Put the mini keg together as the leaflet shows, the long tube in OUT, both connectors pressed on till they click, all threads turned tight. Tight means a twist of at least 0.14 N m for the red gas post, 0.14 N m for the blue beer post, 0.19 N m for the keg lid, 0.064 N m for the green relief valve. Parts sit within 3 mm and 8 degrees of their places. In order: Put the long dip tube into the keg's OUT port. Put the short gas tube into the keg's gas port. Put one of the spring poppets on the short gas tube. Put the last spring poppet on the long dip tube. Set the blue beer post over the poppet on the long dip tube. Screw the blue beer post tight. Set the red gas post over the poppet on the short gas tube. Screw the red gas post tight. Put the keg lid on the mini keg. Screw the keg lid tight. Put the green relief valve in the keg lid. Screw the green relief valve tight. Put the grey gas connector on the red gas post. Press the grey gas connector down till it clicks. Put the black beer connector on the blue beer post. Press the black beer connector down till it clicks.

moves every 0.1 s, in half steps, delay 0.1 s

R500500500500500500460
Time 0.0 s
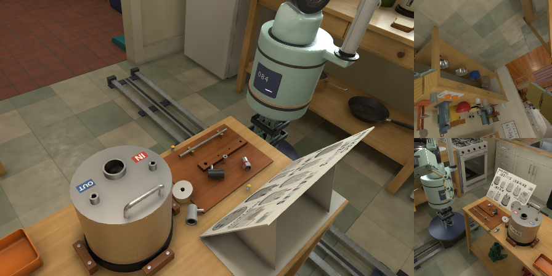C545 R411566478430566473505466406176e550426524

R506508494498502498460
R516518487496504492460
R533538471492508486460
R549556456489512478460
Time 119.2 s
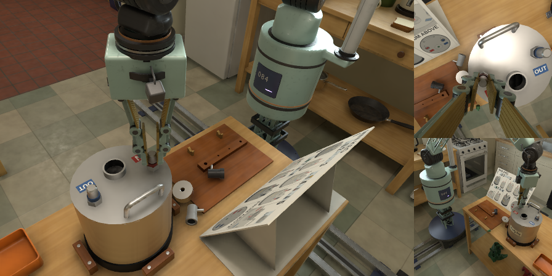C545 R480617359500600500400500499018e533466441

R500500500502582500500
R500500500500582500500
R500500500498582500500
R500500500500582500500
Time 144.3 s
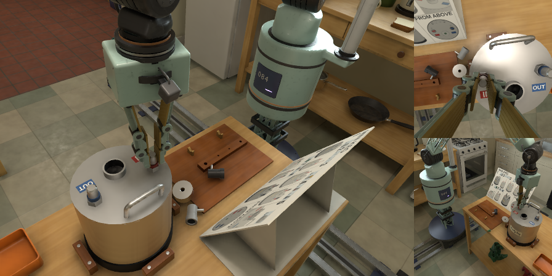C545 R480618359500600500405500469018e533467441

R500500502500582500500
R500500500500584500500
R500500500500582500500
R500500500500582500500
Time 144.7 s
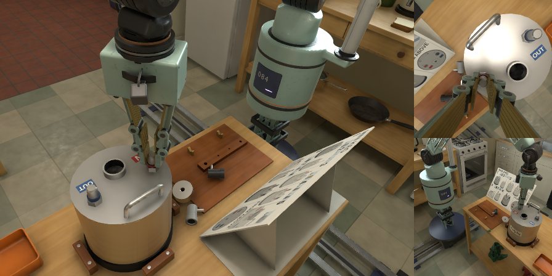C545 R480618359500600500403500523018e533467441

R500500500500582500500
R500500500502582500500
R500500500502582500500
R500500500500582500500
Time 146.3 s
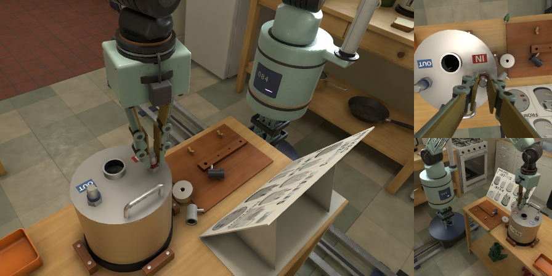C545 R480618359500600500590500543018e533466441

R500500500500554500500
R500500500500552500500
R500500500500552500500
R500500500500552500500
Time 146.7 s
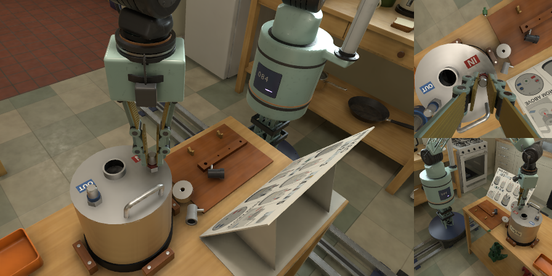C545 R480618359500600500600500499018e533467441

R500500500500552500500
R500500500500548500500
R500500500500528500500
R500500500500510500500
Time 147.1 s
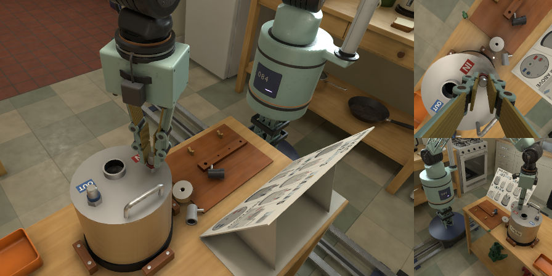C545 R480618359500600500594500465018e533467441

hold
hold
R500500500500502500540
R500500500500502500540
R500500500500502500540
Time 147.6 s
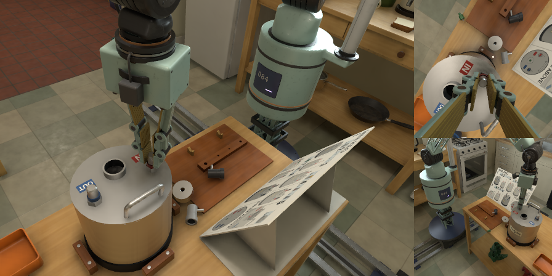C545 R480618359500600500593500463018e533467441

R500500500500502500540
R500500500500500500533
hold
hold
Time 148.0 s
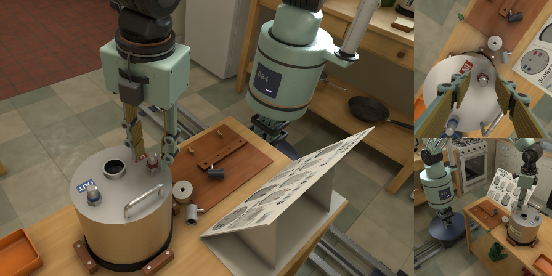C545 R480618359500600500593500463067e533467441

hold
R500496500
R502482500
R504466504500492502500
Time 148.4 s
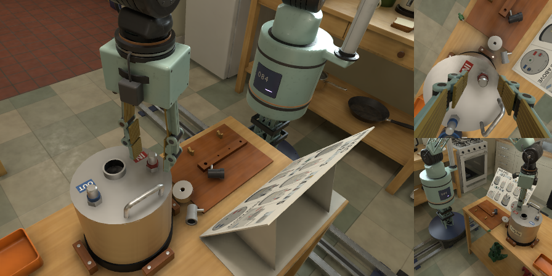C545 R480617359500600500593500463066e533467441

R512460510504470510500
R521466519508448514500
R529476523513440516500
R529486527515438516500
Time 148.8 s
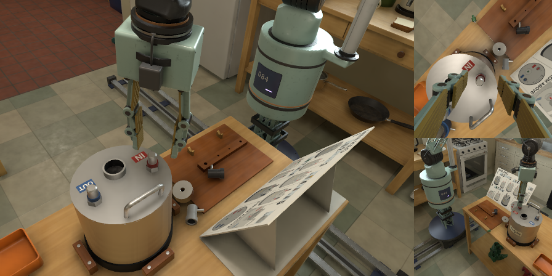C545 R484610362493600502599507489066e539461444

R529494525518438515500
R529498525520440513500
R525504521522440511500
R523506521522440511500
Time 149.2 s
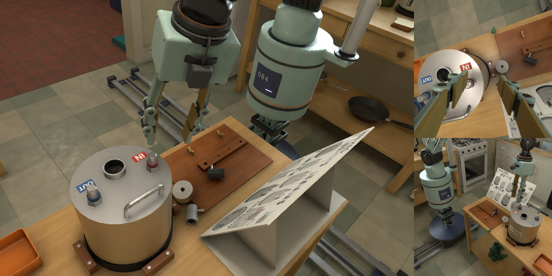C545 R490609368478597509590516541066e550455445

R521510519522440509500
R519512517524442509500
R517514517526442509500
R516516514526442509500
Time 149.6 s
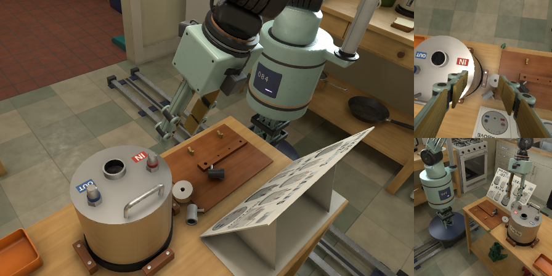C545 R494611371467594512561511578066e556455444

R514516514526442507500
R514516512526442505500
R512516510526442505500
R512518510528444507500
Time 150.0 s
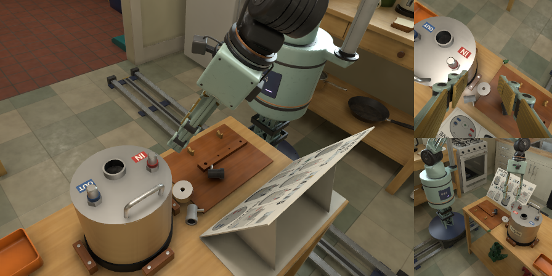C545 R497615374457589512521497598066e561455441

R510520508528444507500
R510518508528444505500
R510518508530444503500
R506520506530444505500
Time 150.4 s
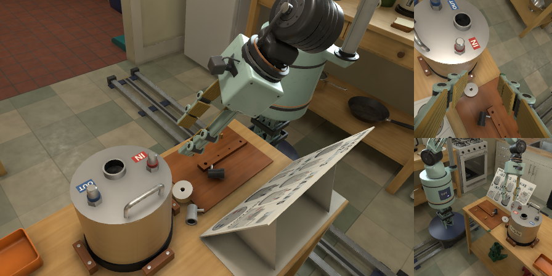C545 R499618376449585511484478596066e564455439

R506520506530446505500
R508518506532446505500
R506518506532446503500
R504520506532446503500
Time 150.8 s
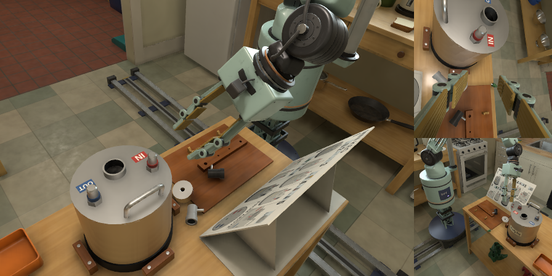C545 R501623377442581507445454570066e567457436

R504520506532444503500
R506522504532446503500
R504520504532446503500
R504520504532446503500
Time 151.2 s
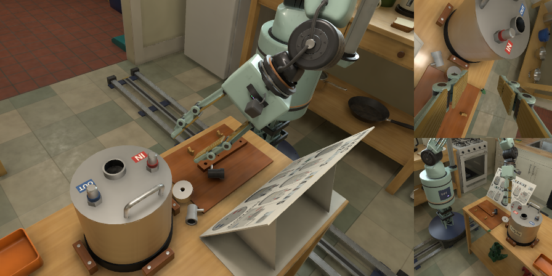C545 R501627378438579503427441535066e568459434

R502522504534446503500
R504522504534446505500
R502524502534446505500
R502524502534446503500
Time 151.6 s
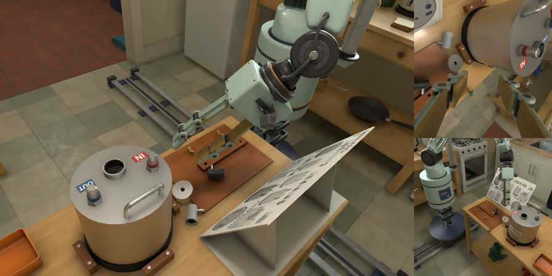C545 R502632379436576496425436481066e568461432

R500524502534448503500
R502524504532448503500
R502526502532446503500
R500528502534446503500
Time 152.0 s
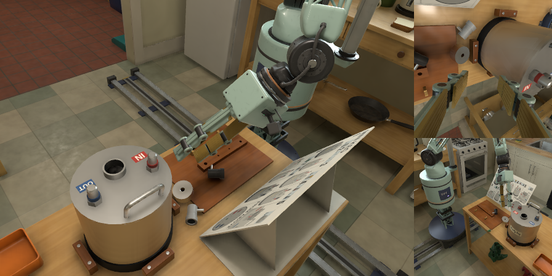C545 R502638380437577489443445439066e567463430

R500528502534446505500
R502530500532446505500
R500532500532446503500
R498534500532446503500
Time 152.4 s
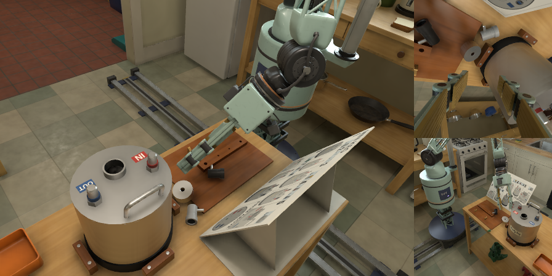C545 R502644380439578483477463410066e563466427

R498536502532446505500
R498540500532446505500
R498542500532446505500
R496546500532446503500
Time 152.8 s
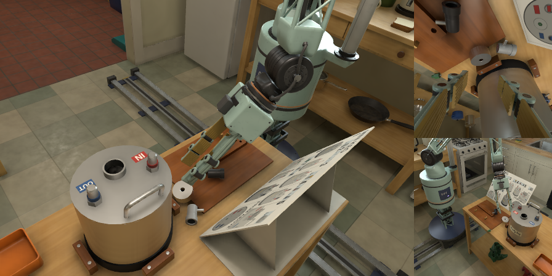C545 R502653380444580479517487402066e558471424

R494548498530446503500
R494546496526450503500
R496536498516468503500
R496520500506486500500
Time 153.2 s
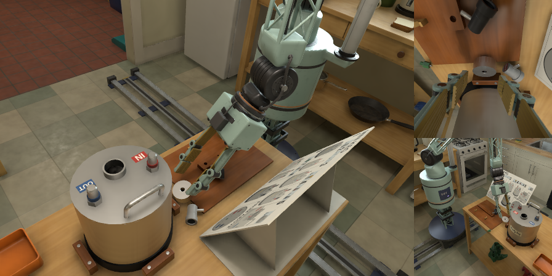C545 R501662379449583477549506413066e552477421

R498510500
hold
R502500500500500500500
hold
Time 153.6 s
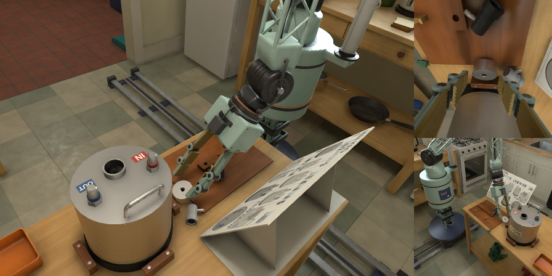C545 R500664379449583476551506414066e551478420

hold
R496514498
R492526496498500500500
R490534494498500502500
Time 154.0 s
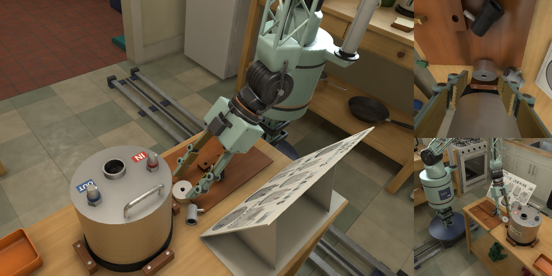C545 R500667379449583476551506414066e550480418

R492530496
R496520496
hold
hold
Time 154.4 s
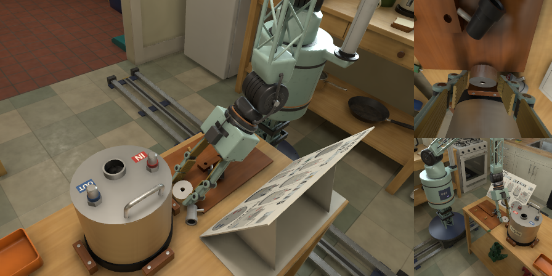C545 R499671378449582475551506414066e548484415

hold
R498500502500500500460
R500500500500500500460
R500500500500500500460
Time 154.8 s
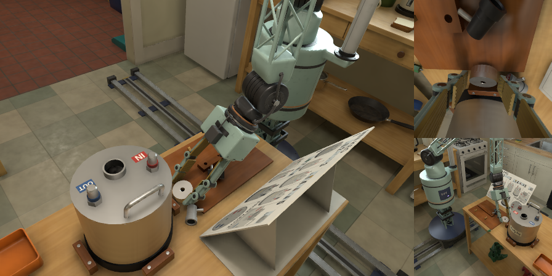C545 R498671378449582475551506414058e548484416

R500500500500500500460
R500500500500500500490
R500500500500500500490
R500498500500500500490
R500484502
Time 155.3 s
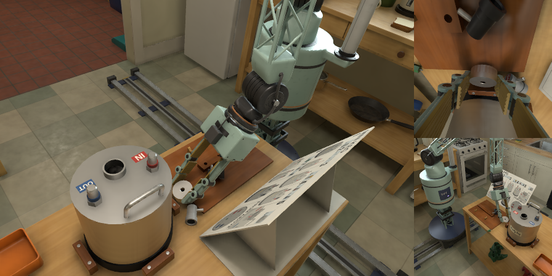C545 R499671378449582475551506414054e548484416

R504462506
R511432516498502502500
R517406523498504504500
R515394522496506506500
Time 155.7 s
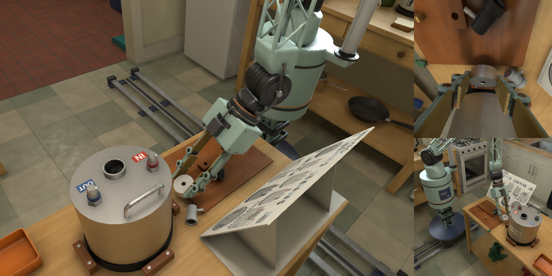C545 R500660380448581475550505414054e553473424

R507392518498506506500
R496392508498506508500
R488392502496508508500
R476394489494510510500
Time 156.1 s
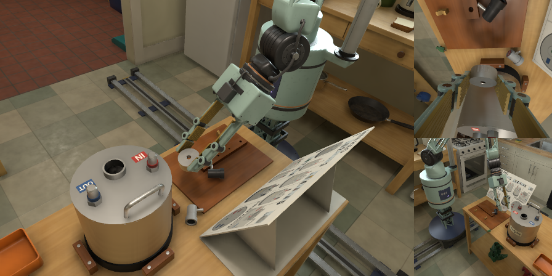C545 R501637383444578474547505412054e561456440

R465398481494510510500
R453406470494510512500
R443414462494508512500
R433428452492508512500
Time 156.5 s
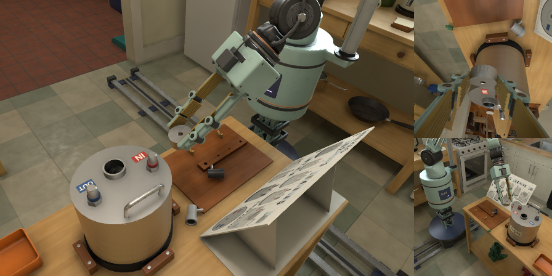C545 R493616379437574475540503409054e563448451

R428438446492508512500
R422454440492506512500
R418470435494504512500
R418500435494504510500
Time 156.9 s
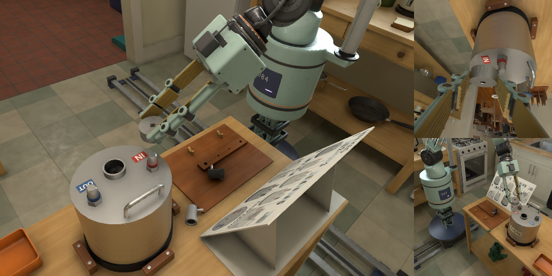C545 R477604367432569476535502406054e559450449

R426528440494504510500
R447548458494502510500
R473554479
R492540492
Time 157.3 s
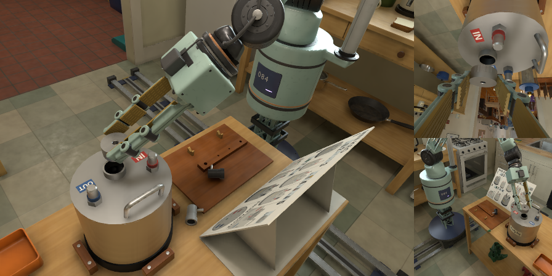C545 R463611356428566477531501405054e551460438

R500528498498498502500
hold
hold
R500500500
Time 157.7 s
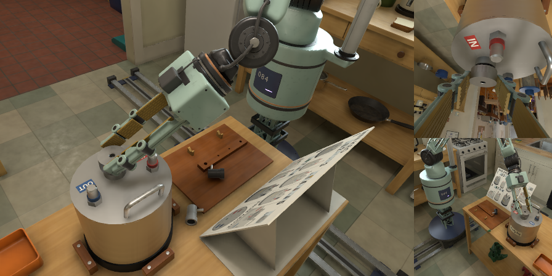C545 R463616356427564476532500405054e550463436

hold
R500502500
R502506500
R500512500
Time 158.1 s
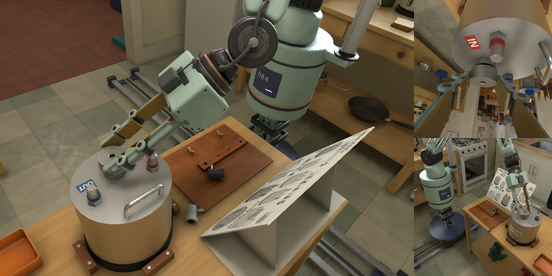C545 R463616356428565476532500405054e550463436

R500516500
R500516500
R500510500
hold
